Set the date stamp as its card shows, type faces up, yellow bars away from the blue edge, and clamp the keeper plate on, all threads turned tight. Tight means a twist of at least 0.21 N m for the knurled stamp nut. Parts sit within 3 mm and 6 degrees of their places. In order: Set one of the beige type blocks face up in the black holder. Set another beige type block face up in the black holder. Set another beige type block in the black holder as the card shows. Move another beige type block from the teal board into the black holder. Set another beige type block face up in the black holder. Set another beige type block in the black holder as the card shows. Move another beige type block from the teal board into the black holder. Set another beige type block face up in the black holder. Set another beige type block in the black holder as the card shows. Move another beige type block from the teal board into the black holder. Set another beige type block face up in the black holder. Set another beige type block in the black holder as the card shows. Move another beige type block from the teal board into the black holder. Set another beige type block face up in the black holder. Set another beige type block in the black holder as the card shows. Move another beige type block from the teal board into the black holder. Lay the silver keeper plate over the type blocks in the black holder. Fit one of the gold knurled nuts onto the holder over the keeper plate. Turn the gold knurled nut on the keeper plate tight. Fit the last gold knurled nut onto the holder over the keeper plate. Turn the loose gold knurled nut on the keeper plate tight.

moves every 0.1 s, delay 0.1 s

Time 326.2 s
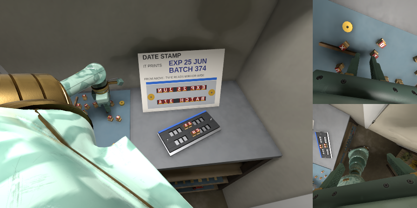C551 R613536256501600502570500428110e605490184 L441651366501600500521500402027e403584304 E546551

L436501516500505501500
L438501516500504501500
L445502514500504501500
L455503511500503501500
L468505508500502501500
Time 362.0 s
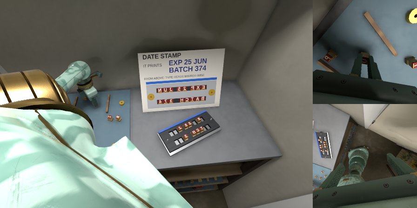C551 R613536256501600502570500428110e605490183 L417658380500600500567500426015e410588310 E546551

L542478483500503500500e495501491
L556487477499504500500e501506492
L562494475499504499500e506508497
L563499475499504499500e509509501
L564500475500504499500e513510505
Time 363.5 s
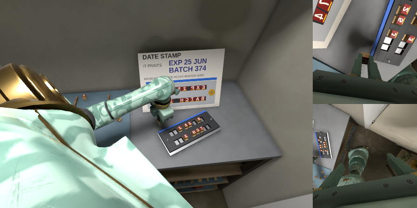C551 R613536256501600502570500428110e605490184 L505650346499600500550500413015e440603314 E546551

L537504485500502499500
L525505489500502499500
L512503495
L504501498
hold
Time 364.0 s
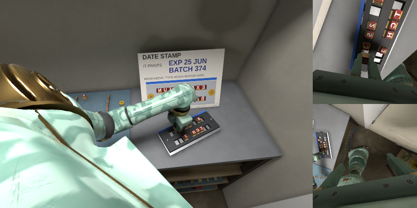C551 R613536256501600502570500428110e605490184 L523652339500600500546500411015e455606312 E546551

hold
L499506500
L499512501
L500514500
L500512500
L500510499
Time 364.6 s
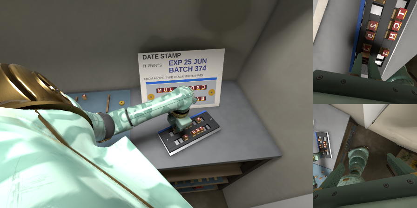C551 R613536256501600502570500428110e605490184 L523656339500600500546500411015e455607312 E546551

L499509499
L499505500
hold
hold
hold
hold
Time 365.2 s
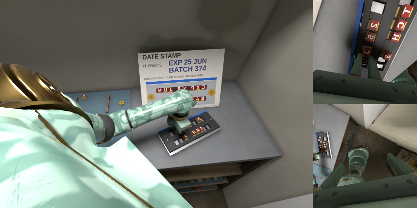C551 R613536256501600502570500428110e605490184 L522659339501600500546500411015e455607311 E546551

hold
hold
hold
L499499500500500500512
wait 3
L499493499
L498481499
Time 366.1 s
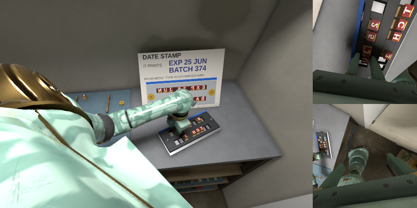C551 R613536256501600502570500428110e605490184 L522659339501600500546500411027e455607311 E546551

L484476496500501500500
L461482491500504500500
L443491486500505500500e443493492
L435496484499506501500e436488487
L434499484499506501500e435482484
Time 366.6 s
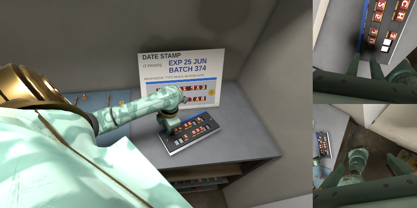C551 R613536256501600502570501428110e605490184 L508651336501600501543500410027e440605310 E546551

L436500484499506500500e436476482
L436501484500506500500e438470478
L435500484500506501500e442465473
L434500484500506501500e447462468
L435500484500506501500e453462461
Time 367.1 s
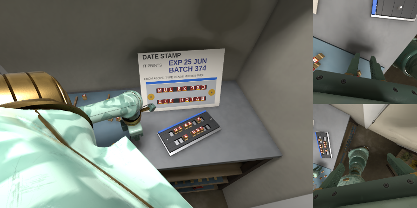C551 R613536256501600502570501428110e605490184 L475651327501600500533500405027e407592299 E546551

L436500484500506501500e462463456
L436500484500505501500e471468445
L436500485500505501500e487483430
L435500484500506501500e503496420
L435500483500506501500e515503423
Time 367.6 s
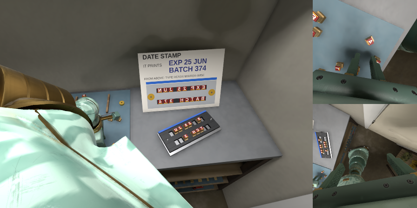C551 R613536256501600502570500428110e605490184 L441651320501600500522500403027e390575272 E546551

L435501483500505501500e524509435
L436501483499505501500e529514447
L437502483499506500500e532519461
L440503484499506500500e531522474
L446503485500505500500e528523487
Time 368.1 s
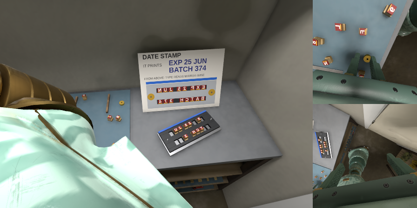C551 R613536256501600502570500428110e605490184 L407650311500600500512500401027e401579241 E546551

L458504488500503500500e522522496
L471506491499502500500e514516501
L483507494
L493504498500501501500
hold
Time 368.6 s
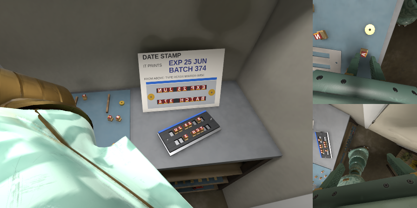C551 R613536256501600502570500428110e605490184 L386652306501600500506500400027e410587238 E546551

L502501500500500500500
hold
hold
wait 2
L501500500
hold
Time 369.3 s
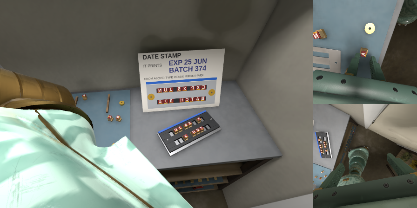C551 R613536256501600502570500428110e605490184 L386653306500600500505500400027e410588238 E546551

hold
hold
L498509502
L497518503
L498520503
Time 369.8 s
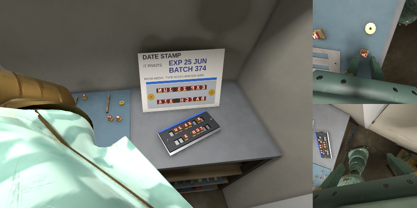C551 R613536256501600502570500428110e605490184 L386655306500600500505500400027e410588239 E546551

L499517501
L500511500
L501505499500500500473
hold
hold
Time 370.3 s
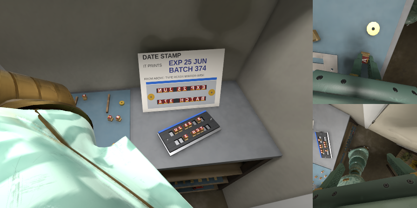C551 R613536256501600502570500428110e605490184 L386661307500600500505500400015e412591241 E546551

hold
L499498500
L499486500e498496497
L504473501e494491494
L525471505500499500500e497492493
L547478510500497500500e502499496
L561487513500495500500e507507501
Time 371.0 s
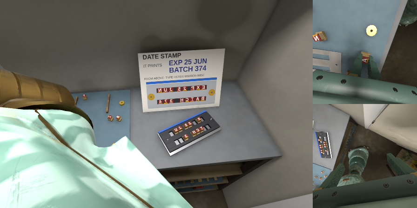C551 R613536256501600502570500428110e605490184 L390653308500600500506500400015e411589239 E546551

L567495515500495499500e510514507
L569499515500495499500e513519513
L569500515500495499500e515522517
L569500515500495499500e518524521
L568500515500495499500e522526525
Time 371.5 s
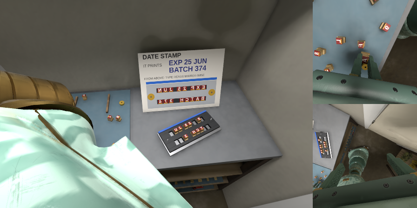C551 R613536256501600502570500428110e605490184 L423649315499600500515500401015e417596242 E546551

L568500515500495500500e528527528
L568500515500495500500e535527529
L568500514500495499500e542525529
L568500514500495499500e549523527
L568499514500496500500e554519526
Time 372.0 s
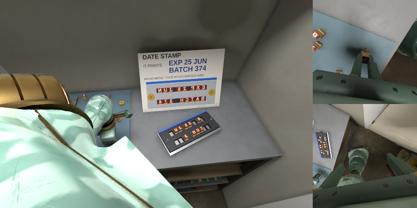C551 R613536256501600502570500428110e605490184 L459650323500600500524500403015e433610256 E546551

L568499514500496500500e557514524
L568500515500495499500e551508525
L568500514500495499500e546503527
L567499514501495499500e540500529
L567499514501495500500e538497530
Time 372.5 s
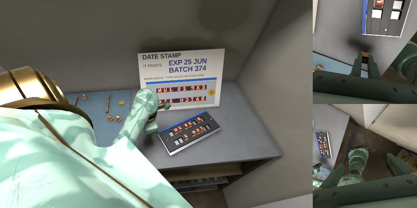C551 R613536256501600502570500428110e605490184 L495650330500600499532500405015e461616270 E546551

L567500514500495499500e538493531
L567500514500495499500e539489531
L567500513500495499500e538486532
L566501513500495499500
L562502513501496499500
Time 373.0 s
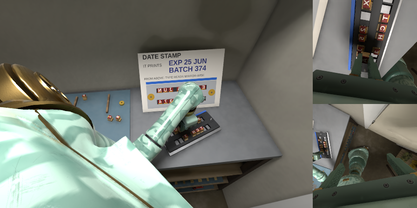C551 R613536256501600502570500428110e605490184 L531649338499600500540500409015e482612287 E546551

L554503512501496498500
L541505508500497498500
L527506505500498498500
L513505503500499499500
hold
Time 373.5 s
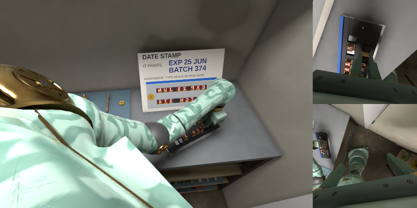C551 R613536256501600502570500428110e605490184 L555650343499600500546501411015e498601301 E546551

hold
hold
hold
hold
L499500499
hold
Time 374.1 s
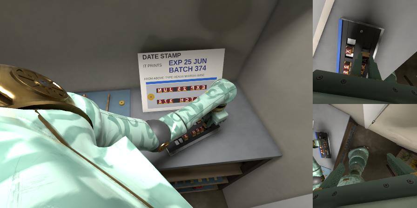C551 R613536256501600502570500428110e605490184 L557651344500600500546500411015e498600301 E546551

hold
hold
L500506499
L500513498
L500514499
L499512500
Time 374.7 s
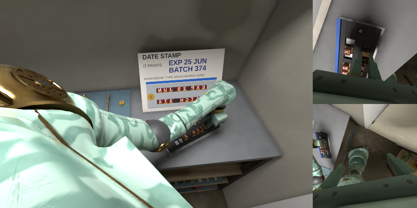C551 R613536256501600502570500428110e605490184 L557654343500600500546500411015e498600302 E546551

L499510500
L499509500
L500505500
hold
hold
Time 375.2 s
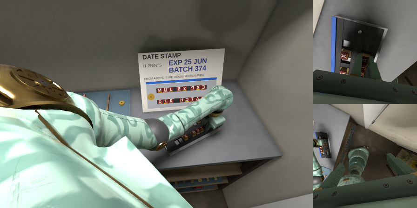C551 R613536256501600502570500428110e605490184 L557659343500600500546500411015e497600303 E546551

hold
L500501500500500500512
hold
hold
L499499500
L498492500
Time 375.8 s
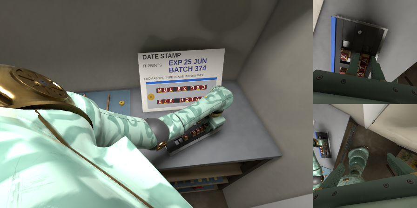C551 R613536256501600502570500428110e605490184 L557660343500600500546500411027e497600303 E546551

L496480500500502500500
L482476502500511500500
L458483505500524500500
L439492508499534500500
L433497509499539500500e445519502
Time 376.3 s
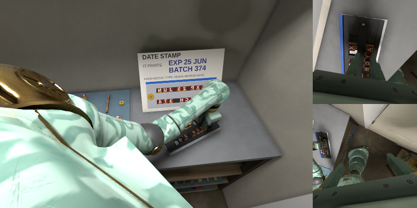C551 R613536256501600502570501428110e604490184 L552652344500600500536500407027e491605300 E546551

L432499509500540501500
L431500509500540501500
L431501509499540501500
L431501509499540501500
L431500509499539500500
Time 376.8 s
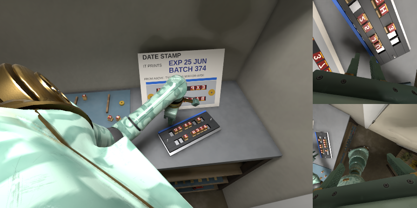C551 R613536256501600502570501428110e605490184 L514651349500600501461501408027e460611302 E546551

L432500509499539500500e437487503
L433500509499539500500e442484498
L433500509499539500500e445481495
L432499509500540500500e449479492
L432500509500540500500e455479488
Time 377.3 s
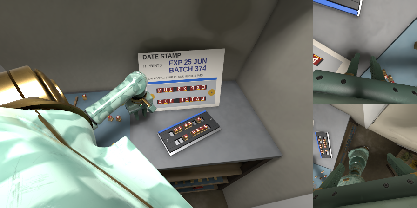C551 R613536256501600502570501428110e605490184 L478651354501600500410501456027e427604302 E546551

L436500508500538501500e463480487
L442501507500534501500e471483487
L452503506500528501500e480488489
L465504505500521500500
L479504502500513500500
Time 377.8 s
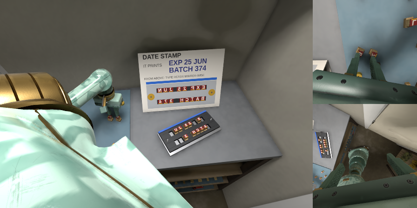C551 R613536256501600502570500428110e605490184 L447652358500600500402500518027e409595295 E546551

L491502500
L498500500
hold
hold
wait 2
L501499500
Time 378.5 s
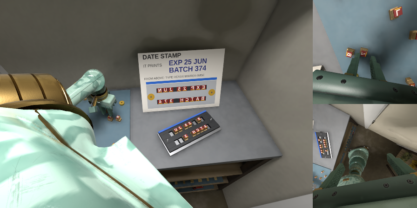C551 R613536256501600502570500428110e605490184 L441653359500600500404500529027e407594294 E546551

hold
hold
hold
L502508499
L503516499
L503519499
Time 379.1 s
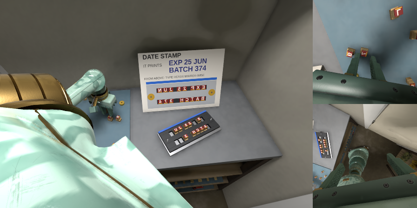C551 R613536256501600502570500428110e605490184 L442654359500600500404500529027e408594294 E546551

L501516500
L500511499
L500505499500500500473
hold
hold
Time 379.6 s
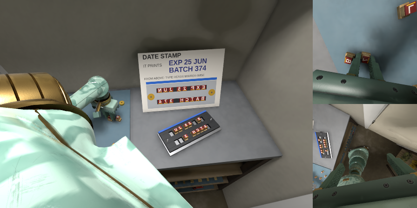C551 R613536256501600502570500428110e605490184 L442661358500600500404500529015e410596294 E546551

hold
L499498500
L499486500e497497500
L503473499500498500500e494494502
L522472493500484500500e499497505
L542480485500468500500e508505506
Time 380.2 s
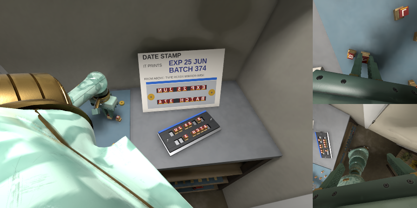C551 R613536256501600502570500428110e605490184 L444654358500600500403500526015e409595294 E546551

L554489481500458500500e518512507
L557495480500455500500e525516507
L558498480500454500500e531519506
L557499479500454500500e535520505
L558500479500454499500e540521502
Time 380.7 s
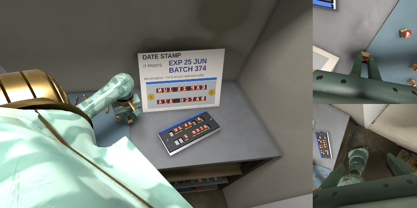C551 R613536256501600502570500428110e605490184 L472650348499600500413500451015e419601297 E546551

L558500479500454499500e545521498
L557499480500454500500e550520495
L557499479500454500500e555518490
L558500479500454500500e558515484
L557500479500455499500e560511480
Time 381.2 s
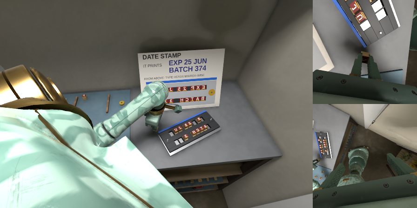C551 R613536256501600502570500428110e605490184 L499649338500600500469500405015e443612295 E546551

L553501481501458500500
L546502483501463500500
L535503487500471500500
L524504491500480499500
L512503495500490499500
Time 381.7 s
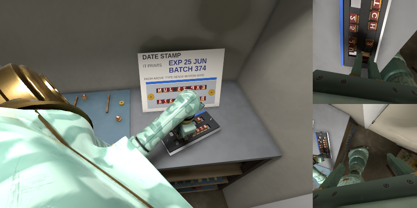C551 R613536256501600502570500428110e605490184 L526651329500600499541500409015e470615286 E546551

L504501498500496500500
hold
L499500500
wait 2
L499500500
L498500500
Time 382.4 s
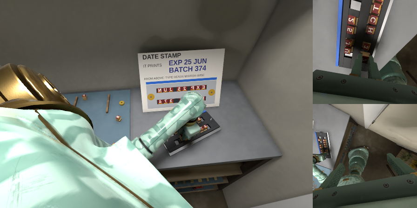C551 R613536256501600502570500428110e605490184 L528652328500600500547500412015e473614285 E546551

hold
hold
hold
L500507500
L500513501
L500514501
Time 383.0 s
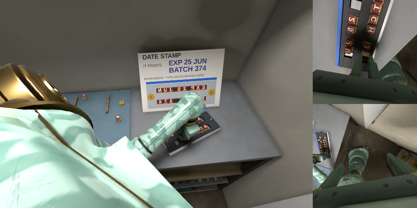C551 R613536256501600502570500428110e605490184 L528653328500600500547500412015e472615285 E546551

L500511500
L500510499
L499510500
L500506500
hold
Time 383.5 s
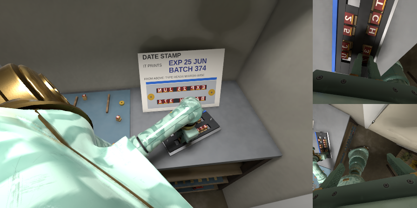C551 R613536256501600502570500428110e605490184 L528659328500600500547500412015e469615288 E546551

hold
hold
L500500500
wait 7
L500500500500500500512
hold
hold
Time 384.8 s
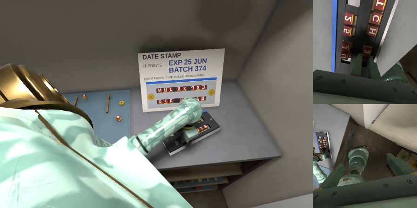C551 R613536256501600502570500428110e605490184 L528659328500600500547500412015e469615288 E546551

hold
L499496500
L498486500
L491478499500501500500
L470481497500503500500
L449489495500505500500
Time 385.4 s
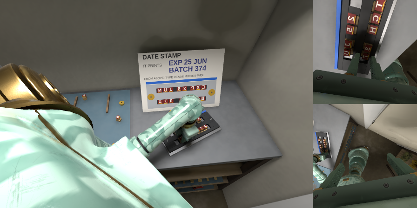C551 R613536256501600502570500428110e605490184 L526654328500600500546500411027e470615286 E546551

L437495495500506500500
L434498495500507501500
L434500494500507501500
L434500494499506501500
L434500494499506500500
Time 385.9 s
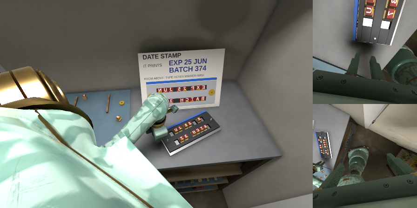C551 R613536256501600502570500428110e605490184 L496651326500600500536500407027e446615276 E546551

L434500494500507500500
L435500494500507500500
L435500494500506501500e453471477
L435500495500506501500e461470473
L436500494500506500500e467469471
